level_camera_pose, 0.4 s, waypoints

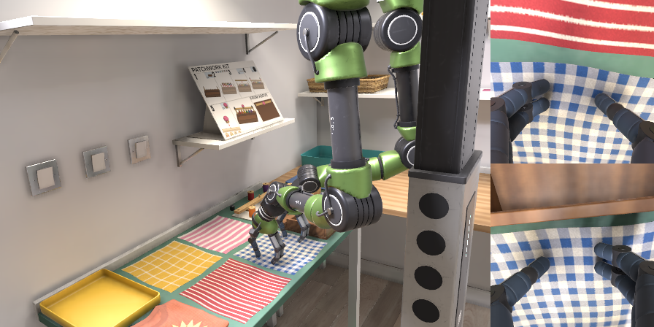R 133 652 1294, 1 100 -1, 80 -2 -60, 50, tips 0 -34 145, 12 33 147, -12 33 147. L 30 652 1157, 1 100 -1, -80 1 60, 50, tips 0 34 145, 12 -33 146, -12 -33 146. Base. Camera 670, -2 28 96, 100 6 0
R533663574501600499580498440050t500500500i500500500m500500500 L508663539501600499420501560050t500500500i500500500m500500500 B500500500

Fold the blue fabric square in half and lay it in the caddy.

R533664573501600499580498440050t500501500 L508664539501600499420501560051
